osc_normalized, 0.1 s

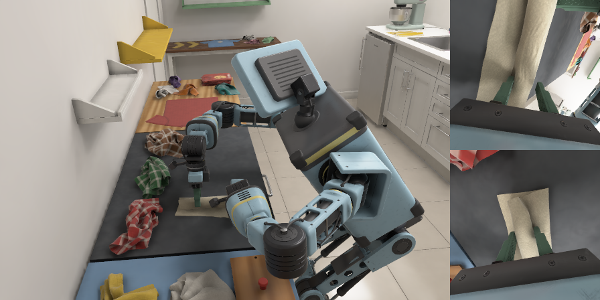R 534 20 831, 2 18 -98, -4 -98 -18, 36. L 390 34 835, -3 -76 -65, -3 -64 76, 46. Base. Camera 476 1108 1600, -4 -88 -46, -100 7 -4

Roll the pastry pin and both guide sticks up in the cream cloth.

[0.000, 0.000, 0.000, 0.000, 0.000, 0.000, 0.43, 0.001, 0.010, 0.011, -0.004, 0.006, 0.005, 0.04, 0.000, 0.000, 0.000]
